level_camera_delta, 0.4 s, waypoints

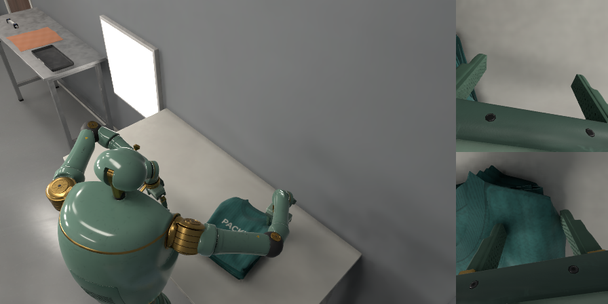R 299 1410 1008, 0 100 1, 80 0 -60, 70. L -250 1287 1048, 8 99 8, -67 0 74, 109. Base. Camera 1496, 4 68 73, 100 -5 0

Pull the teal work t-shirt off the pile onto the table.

R494500506500500500483 B500500500
